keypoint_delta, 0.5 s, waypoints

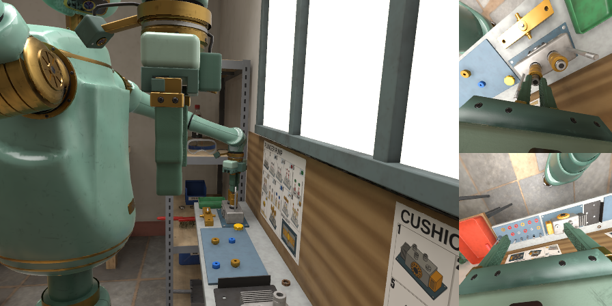R -55 65 309, 0 100 0, -10 0 99, 110. L 31 345 1231, 0 100 0, 59 0 80, 16. Base. Camera 480, 0 16 99, 100 -3 0

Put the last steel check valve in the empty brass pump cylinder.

R500500500 L500509500491501487510501513 B500500500
